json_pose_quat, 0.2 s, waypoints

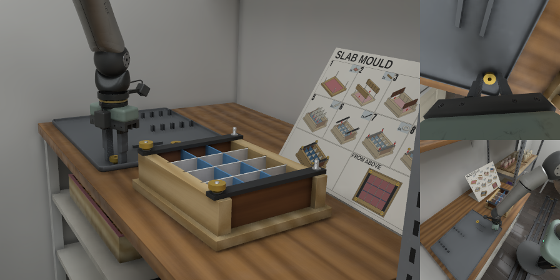R 484 215 20, 0 0 -100, 42 -91 0, 33. Base. Camera 128 -878 400, 46 84 -29, 88 -48 2
{"arm": {"position": [0.484, 0.215, 0.020], "rotation": [0.001, 0.976, 0.216, 0.000], "gripper": 0.033}, "base": [0.000, 0.000, 0.000]}

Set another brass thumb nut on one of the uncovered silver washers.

{"arm": {"position": [0.485, 0.216, 0.028], "rotation": [0.001, 0.977, 0.215, 0.000], "gripper": 0.000}}
